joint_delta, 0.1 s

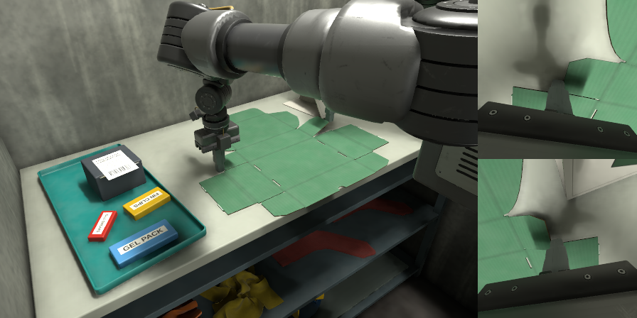R joints 92 9 -122 60 -63 17 -37, 634 -173 44, 0 -1 -100, 3 -100 1, 0. L joints 88 18 -120 64 -62 11 -39, 622 238 12, 0 1 -100, 3 -100 -1, 0. Torso joints 788. Base. Camera -79 560 523, 74 -40 -54, -50 -86 -4

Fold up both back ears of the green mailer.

R514488509502487508510500 L497499500497503502499500 B500500500
